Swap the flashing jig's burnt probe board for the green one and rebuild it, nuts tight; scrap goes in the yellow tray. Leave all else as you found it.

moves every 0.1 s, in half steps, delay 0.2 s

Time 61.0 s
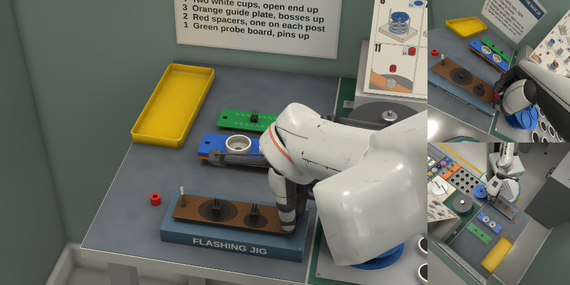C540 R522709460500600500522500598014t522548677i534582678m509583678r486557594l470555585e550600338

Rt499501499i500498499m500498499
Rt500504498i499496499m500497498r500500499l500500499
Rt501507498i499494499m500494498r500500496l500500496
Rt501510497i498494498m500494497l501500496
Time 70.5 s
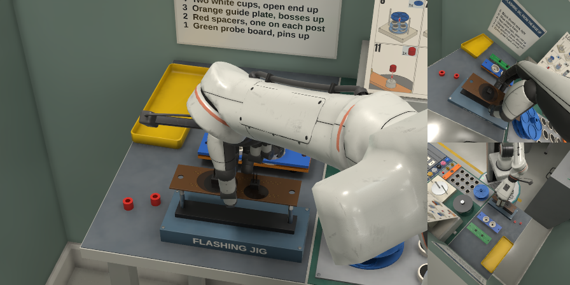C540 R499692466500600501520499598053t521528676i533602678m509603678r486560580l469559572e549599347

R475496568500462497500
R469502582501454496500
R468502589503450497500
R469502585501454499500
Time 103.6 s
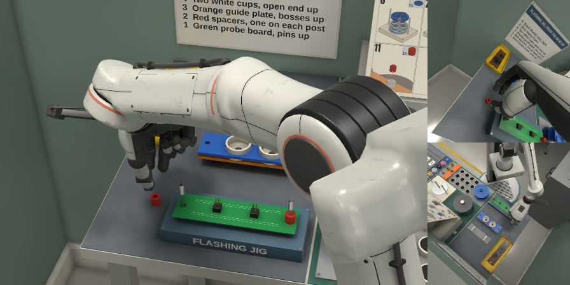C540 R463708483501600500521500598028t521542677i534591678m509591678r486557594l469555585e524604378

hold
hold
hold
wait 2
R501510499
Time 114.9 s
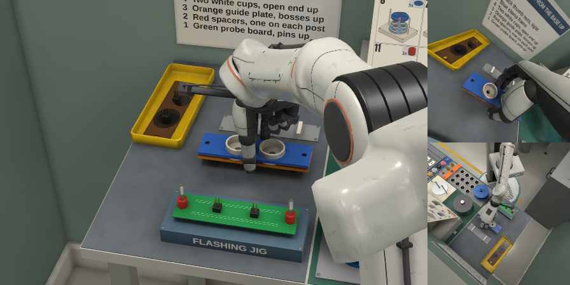C540 R509716509500600500521500598070t521521677i533612678m509612678r486557594l469556585e535606387

Rt500505500i500495500m500495500
Rt500504500i500495500m500495500
Rt500504500i500495500m500495500
Rt500499500i501500500m500495500
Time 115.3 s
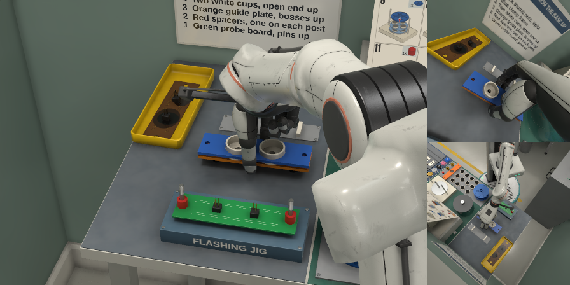C540 R509716509500600500521500598056t521528677i533605678m509605678r486557594l469556585e535606387

Rt500509499i500497500m500497499r500500498l501500499
Rt501519496i499493498m499493497r500500496l501500496
Rt502527494i498488498m499490497r500500496
Rm499489497r500500496l501501496
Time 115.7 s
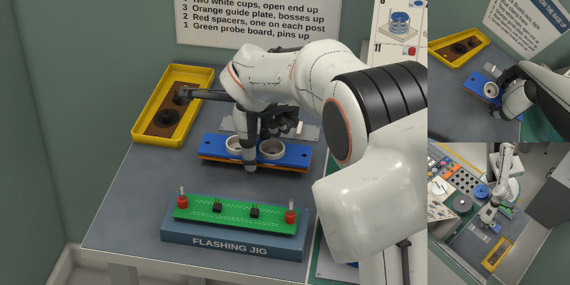C540 R509716509500600500521500598054t521529677i534604678m509604678r486557592l470556583e535606387

Ri499486498m500487497r500500496l501501496
R500492497r500500496
R500480497m500487496r500501496l500501497
R499464493t501525494r500501496l500501497
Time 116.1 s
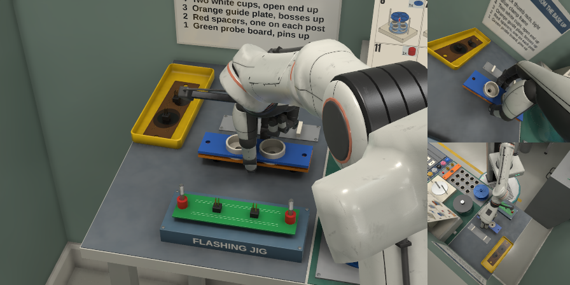C540 R509716509500600500521500598052t522530677i534604678m509604678r486557587l470557578e535606387

R497448486
R494440469r499501496l500501497
R490440451
R486448435
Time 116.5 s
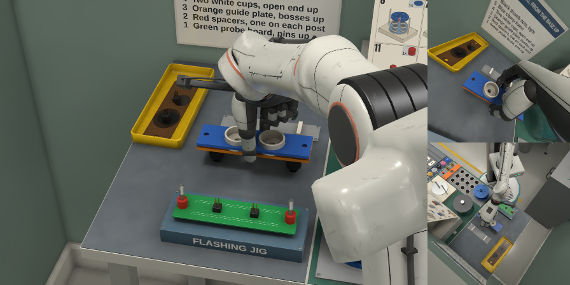C540 R508707506500600501521499598052t521530677i534604678m509604678r486558582l470558574e536603381

R484458422r500502499l500501499
R483468418
R482478419
R484486428r499502499
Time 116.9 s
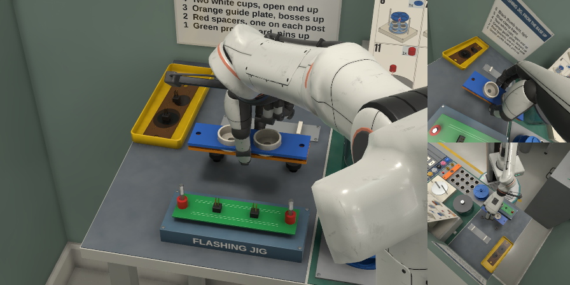C540 R504697490500600502521498598052t521530676i534604678m509604678r486560580l469560573e540599365

R487496434
R489502441
R487508442
R487508448
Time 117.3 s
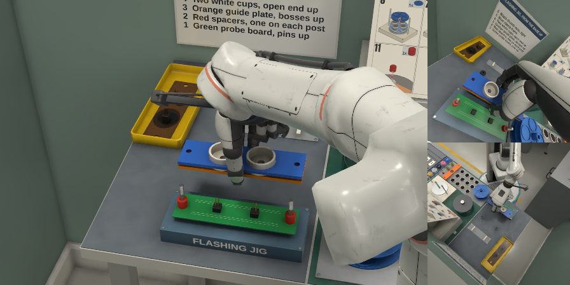C540 R501696475500600502522498598052t521530676i534603678m509603678r485561580l469560572e545598354

R490508456
R496504470
R499502484
hold
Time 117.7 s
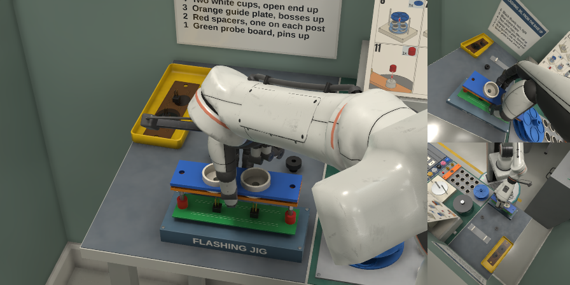C540 R499698466500600501521499598052t521530676i534603678m509603678r485561580l469560572e548598349

R500498500
hold
hold
hold
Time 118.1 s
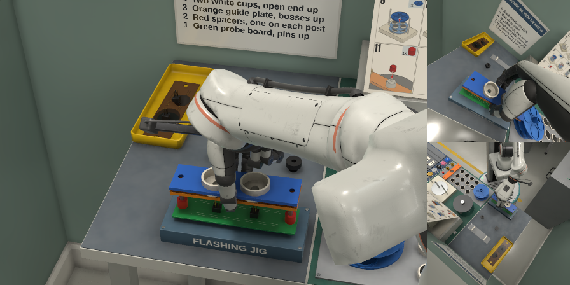C540 R499698465500600501521499598052t521530676i534603678m509603678r485561580l469560572e548598349

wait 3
R500502500500500503500
R500504500
R500508500
R500510500
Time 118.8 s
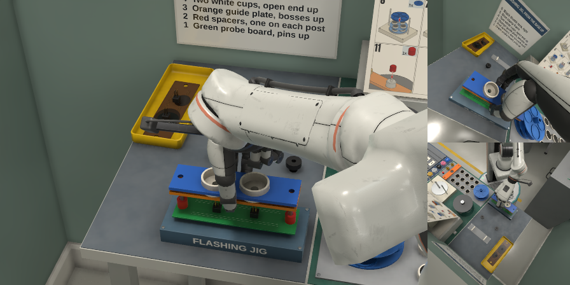C540 R499699466499600501521500598052t521530676i534603678m509603678r485561580l469560572e548598349

R501506499
R501500499
hold
hold
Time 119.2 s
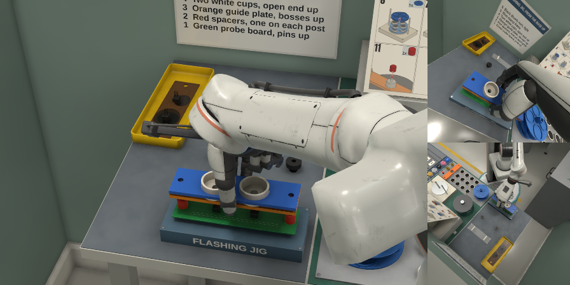C540 R499700466499600500521500598052t521530676i534603678m509603678r485561580l469560572e547598349

hold
R501506499
R501514499500498500500
R501520499
R501518501
R500510503
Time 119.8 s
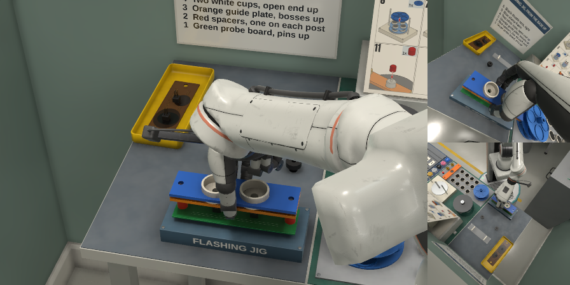C540 R499704465499600500521500598052t521530676i534604678m509603678r485561580l469560572e547598350

R501502504
R499498501
R497496497
R499496496
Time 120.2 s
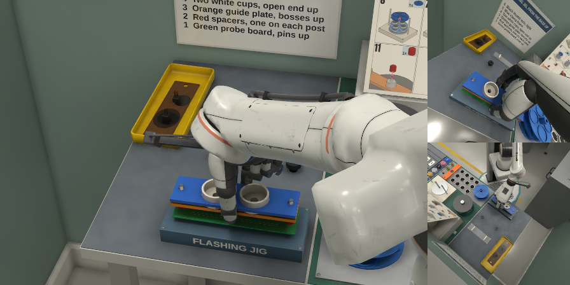C540 R499705466499600500521500598052t521530677i534603678m509603678r485561580l469560572e546598351

R500498494t503526495
R501498496
R504498496
R507500499
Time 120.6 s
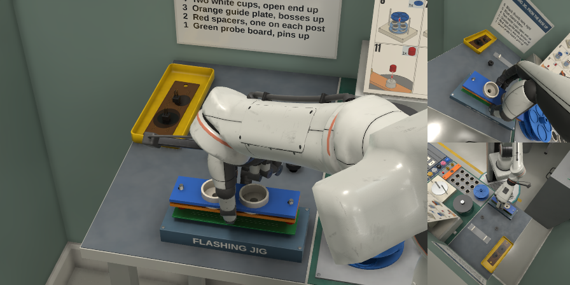C540 R499705465499600501521500598052t521530677i534603678m509603678r485561580l469560572e547598351

R504500501
R501498504
R500498503
R499500499
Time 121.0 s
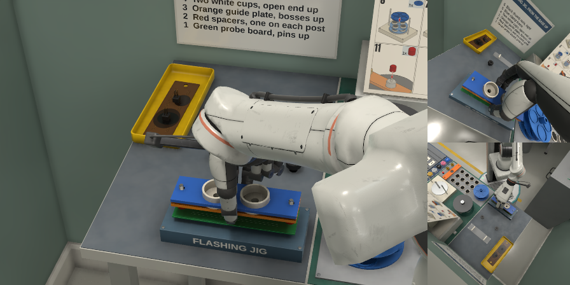C540 R499705466499600500521500598052t522530677i534603678m509603678r485561580l469560572e546598351

R499502499
R500504497
R500504497
hold
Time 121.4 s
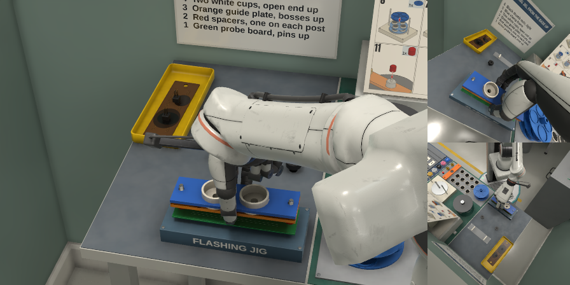C540 R499706466499600500521500598052t522530677i534603678m509603678r485561580l469560572e546598351

hold
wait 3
R503504500
R503506500
R500504500
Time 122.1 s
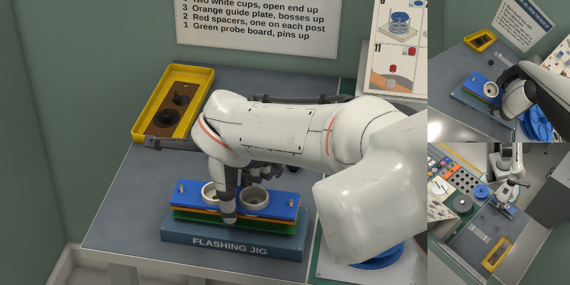C540 R499706466499600500520500598052t522530677i534603678m509603678r485561580l469560572e546598352

hold
hold
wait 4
R503500500
hold
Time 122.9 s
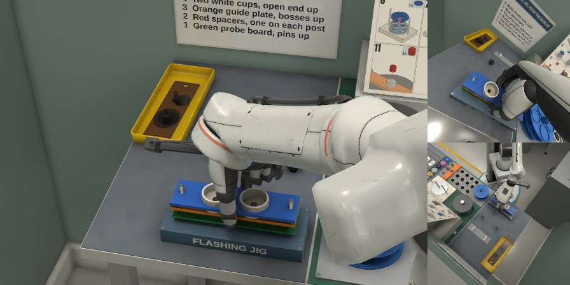C540 R499707466499600501521500598052t522530677i534603678m509603678r485561580l469560572e546598352

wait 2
R500502500t500513498i499494499m500494499
Rt500499500i500499500m500499500
Ri500501500m500501500
R501500501t500499500i500502500m500502500
R503488503t500499500i500503500m500503500
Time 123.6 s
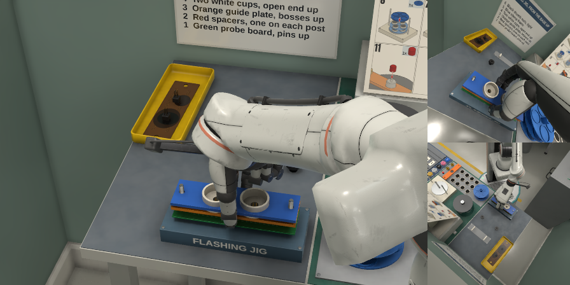C540 R499707466499600501521500598056t521527677i534604678m509604678r485561580l469560572e546598352

R503476506t500498500i500503500m500503500
R503480506t500496500i500503500m500504500r500497504l501497503
R501492501t500497499m500502500r501496505l500498504
R497498492t500499499r500498509l501497508
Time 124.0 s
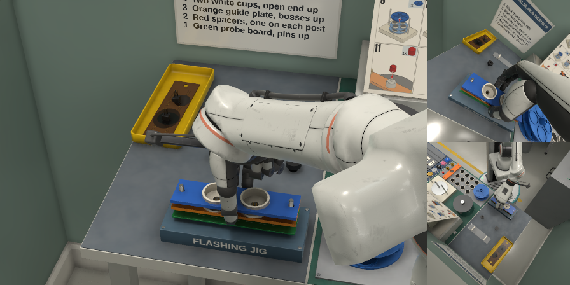C540 R499704467499600500521500598063t521523677i534608678m509608678r485560580l469559573e546598351

R496500482t500501499r500499506l500499505
R497500486
Rt500499500i500502500m500502500r500500503l501500502
R503500503i500502500m500502500r500500503l501500502
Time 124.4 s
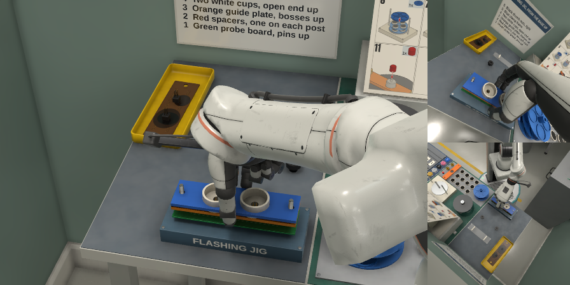C540 R499704464499600501521499598065t521523676i534609678m509609678r486557589l469556580e547598350

R503500508r500500503l501500502
Rr500500503l500500502
Rl500500502
hold
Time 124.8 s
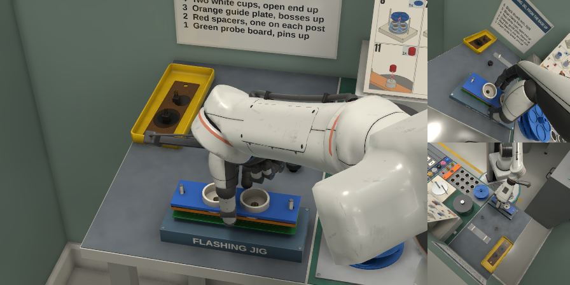C540 R499704466499600500521500598068t521522676i534611678m509611678r486557592l469556583e547598351

Rl501499501
R501496499
R501484499
R500468500
R500450503
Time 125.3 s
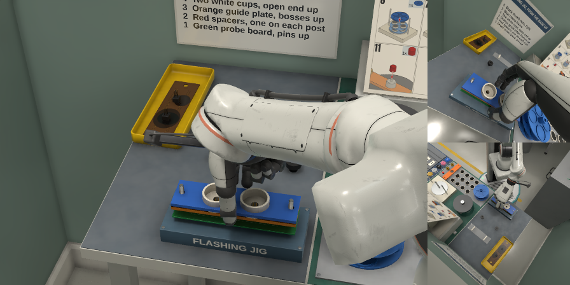C540 R499703465499600500521500598068t521522676i534611678m509611678r486557594l470555584e547598350

R500442506t500503501i500496500m500497500
R499458518500500500500t500508501i500491500m500491500
R494478537t500512500i500487500m500488500
R489496562t500501500i500498500m500498500
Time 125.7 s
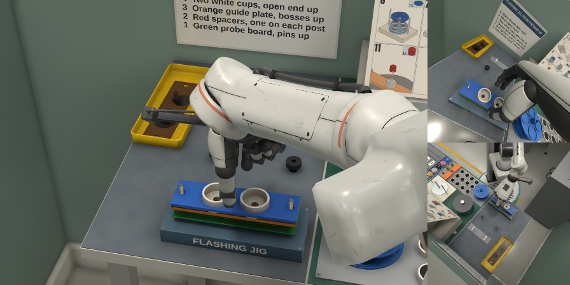C540 R499692467499600501521499598061t521525677i534607678m509607678r486557594l470555584e548598348

R485504583t500507499i499496499m500497499r500500499l500501499
R485514595t500501500i500497500m500497500r500499500l500501500
R485522598503502500500t500504500i500495500r500500501
R485534598503502500500t500503500i500499500m500499500r500500501l500500501
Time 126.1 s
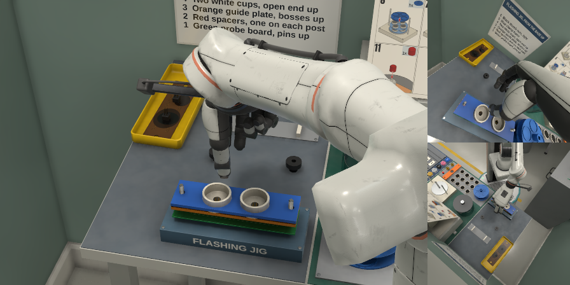C540 R495694487499600499521501598045t521533677i534599678m509600678r486557594l470556584e540599363

R483544593t501514497i499494498m499495498r500501497l501500498
R486548582t500501500i500499500m500499500r500500499l501499500
R489546571t500506498i500496499m500496499r500500498l501500498
R492536551t499494501i501503501m500501501r500500502l500500501
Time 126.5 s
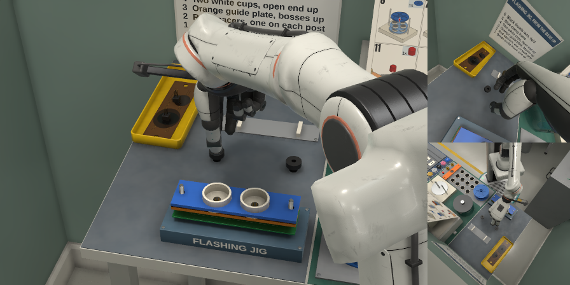C540 R492702504500600499521501598033t522541675i533594677m509596677r486557592l470556583e532604383

R496522533r500500501l500500501
R499508516
hold
R500498497501500499500
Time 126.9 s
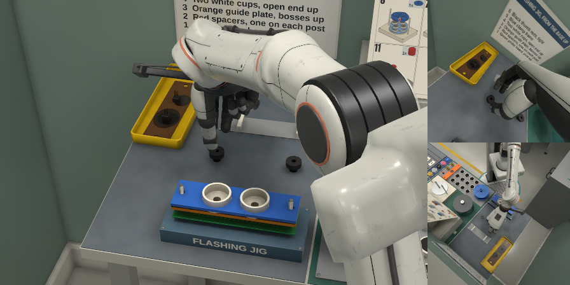C540 R490708513499600500521500598040t521536676i534597678m509597678r486557594l470556584e529608390

hold
hold
hold
R501498499
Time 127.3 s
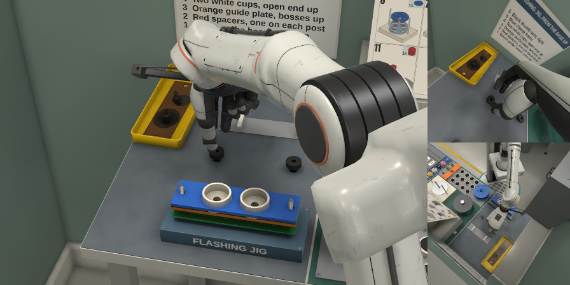C540 R490708513500600500521500598040t521536676i534597678m509597678r486557594l470555584e529608390

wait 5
R501496499
hold
hold
hold
R501512496
R500526494
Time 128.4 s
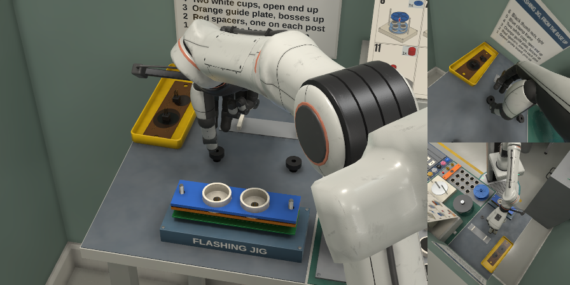C540 R490708513500600500521500598040t521536676i534597678m509597678r486557594l470555584e529608390

R500536494
R501536496
R503532497
R501524499t500502500i500497500m500498500
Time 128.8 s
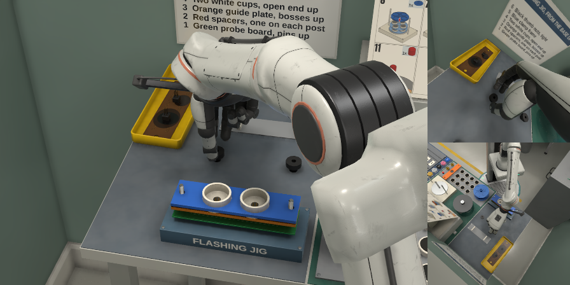C540 R490715512500600500521500598040t521536676i534597678m509597678r486557594l470555584e528609392

Rt500504500i500495500m500495500
Ri500495500
R501496499t500504500i500495500m500495500
Ri500495500m500495500
